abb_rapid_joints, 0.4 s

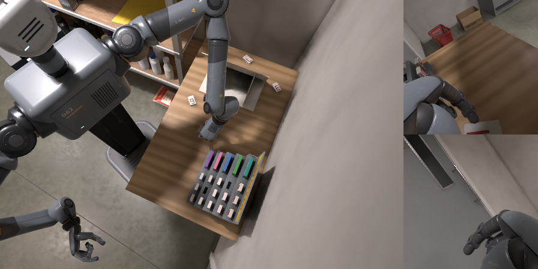R joints 41 83 -122 105 -62 -86 -122, 420 -368 116, 87 44 -21, 47 -87 14, 23, tips 16 19 123, 26 74 125, 6 44 75, -13 40 67. L joints 72 91 -105 124 114 -37 -46, 378 270 86, -24 11 -97, -26 95 17, 14, tips 17 -25 123, 25 -67 124, 6 -45 64, -13 -42 57. Torso joints 778. Base. Camera 614 0 1145, -21 22 -95, 72 69 0
T_ROB_R: MoveAbsJ [41.5,83.3,-121.9,105.0,-62.3,-85.8,-121.6], vmax, fine, tool0;
T_ROB_R: g_MoveTo 23.3;
T_ROB_R: Set_thumb [16.3,19.0,123.4];
T_ROB_R: Set_index [26.0,73.8,125.1];
T_ROB_R: Set_middle [5.6,43.7,74.5];
T_ROB_R: Set_ring [-13.1,39.8,66.6];
T_ROB_L: MoveAbsJ [72.2,91.0,-105.2,123.6,113.5,-36.6,-46.2], vmax, fine, tool0;
T_ROB_L: g_MoveTo 14.2;
T_ROB_L: Set_thumb [17.2,-25.4,123.1];
T_ROB_L: Set_index [25.3,-66.9,124.2];
T_ROB_L: Set_middle [5.6,-45.2,63.5];
T_ROB_L: Set_ring [-13.5,-42.0,56.6];
Set_torso [778.3];
Set_base [0.0,0.0,0.0];

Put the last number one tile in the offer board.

T_ROB_R: MoveAbsJ [41.5,83.3,-121.9,105.0,-62.3,-85.8,-121.7], vmax, fine, tool0;
T_ROB_R: g_MoveTo 23.6;
T_ROB_R: Set_thumb [15.8,19.2,123.4];
T_ROB_R: Set_index [25.5,73.9,125.1];
T_ROB_R: Set_middle [5.6,44.0,74.3];
T_ROB_R: Set_ring [-13.1,39.8,66.7];
T_ROB_L: MoveAbsJ [76.1,91.6,-105.9,133.6,67.9,-28.5,-9.1], vmax, fine, tool0;
T_ROB_L: g_MoveTo 0.0;
T_ROB_L: Set_thumb [19.0,-38.6,120.1];
T_ROB_L: Set_index [24.3,-54.8,120.6];
T_ROB_L: Set_middle [5.6,-45.3,63.5];
T_ROB_L: Set_ring [-13.5,-43.0,56.6];
Set_base [0.1,0.0,0.0];
